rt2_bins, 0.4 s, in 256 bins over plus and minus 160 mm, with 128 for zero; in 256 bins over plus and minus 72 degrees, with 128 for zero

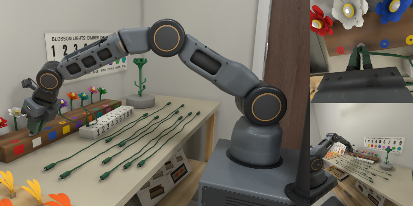R 698 195 80, 48 -2 -88, -7 -100 -1, 10. Base. Camera 51 790 366, 37 -89 -25, -92 -38 0

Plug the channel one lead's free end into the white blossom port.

0 128 128 122 128 128 128 255 128 128 128
